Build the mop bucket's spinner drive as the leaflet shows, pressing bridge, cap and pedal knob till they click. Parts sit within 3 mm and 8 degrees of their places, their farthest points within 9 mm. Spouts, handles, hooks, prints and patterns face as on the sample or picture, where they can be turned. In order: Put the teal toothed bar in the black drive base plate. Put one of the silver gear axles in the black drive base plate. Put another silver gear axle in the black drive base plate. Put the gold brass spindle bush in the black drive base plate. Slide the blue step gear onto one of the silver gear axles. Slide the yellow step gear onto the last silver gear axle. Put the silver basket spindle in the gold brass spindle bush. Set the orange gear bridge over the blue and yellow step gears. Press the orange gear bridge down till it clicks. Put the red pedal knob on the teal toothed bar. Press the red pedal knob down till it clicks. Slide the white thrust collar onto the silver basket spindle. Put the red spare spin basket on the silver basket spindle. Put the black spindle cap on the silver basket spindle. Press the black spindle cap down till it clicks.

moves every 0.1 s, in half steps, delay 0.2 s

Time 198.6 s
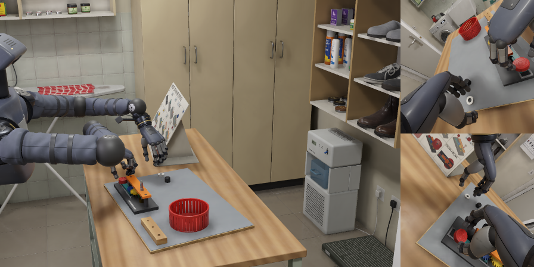C519 R425697687500600500586500551030t515524625i524569626m506570625r490540566l479539559e432640598 L451695715500600500435500576045t515483624i521423626m504423625r488422622l473420609e369655775

Rt500505500i500494500m500495500
Rt500505500i500494500m500495500
Rt500505500i500494500m500495500
Rt500505500i500493500m500495500
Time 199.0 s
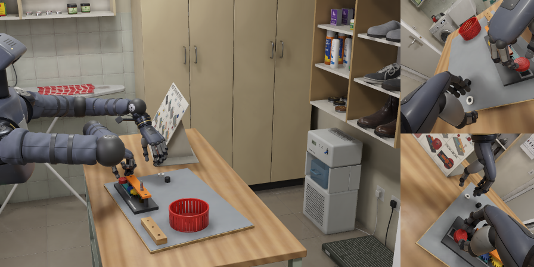C519 R426697687500600500586500551017t515530625i524561626m506563626r490540566l479539559e432640598 L451695715500600500435500576045t515483624i521423626m504423625r488422622l473420609e369655775

Rt500505500i500493500m500495500
Rt500505500i500493500m500494500
Rt500506500m500494500
Rt500506500i500497499m500494500
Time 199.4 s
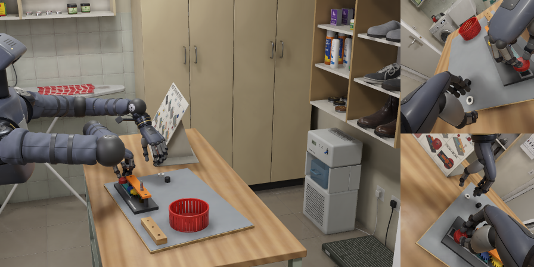C519 R426697687500600500586500551003t515536625i524552626m506556626r490540566l479539559e432640598 L451695715500600500435500576045t515483624i521423626m504423625r488422622l473420609e369655775

Rt500506499
Ri499498499m500497499
Rt501509496i499495498m500496497r500500498l500500498
Rt501508497i499495498r500500497l501500497
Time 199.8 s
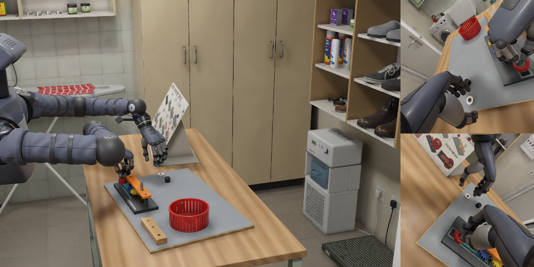C519 R426697687500600500586500551000t515542624i524550625m506551625r490540565l479539559e432640598 L451695715500600500435500576045t515483624i521423626m504423625r488422622l473420609e369655775

Rt500503499i499498499m500499499
Rr500500497l500500498
R500506500l500501498
R500512500r499501498
R500518500l500501499
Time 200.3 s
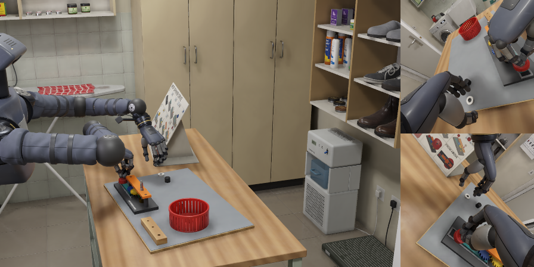C519 R426698687500600500586500551000t515541624i523551625m506551625r491540562l479539556e432640598 L451695715500600500435500576045t515483624i521423626m504423625r488422622l473420609e369655775

R500522498t501506498i500497499m500498499
R500532498t502511496i499494498m500496498r500501499l500500499
R502542498t502514495i498493497m499494497r500501498l500500498
R502550498r500501497
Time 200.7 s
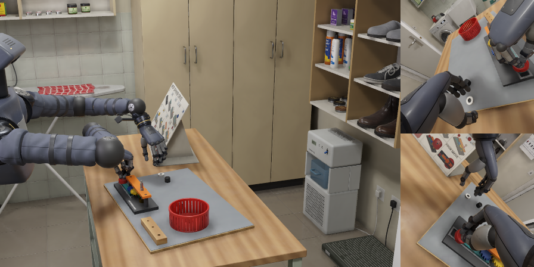C519 R425698687501600501586499551000t515541624i524550625m506550624r490541560l479540555e432642598 L450694715500600500435500576045t515483624i521423626m504423625r488422622l473420609e369655775

R502558498l500501498
Rr500501497l500501498
hold
hold
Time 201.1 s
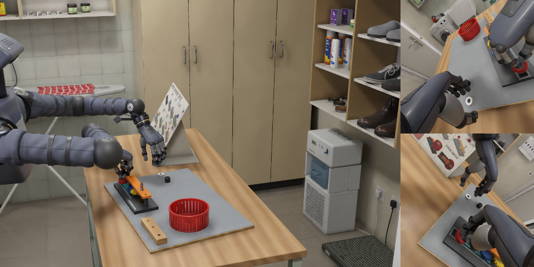C519 R425698687502600502586498551000t513542624i523550625m505550624r490542557l478541552e431642598 L450694715501600500435500576045t515483624i521423626m504423625r488422622l473420609e369655775

R504558496
R504556496
R504546496
R504534496
R504514496
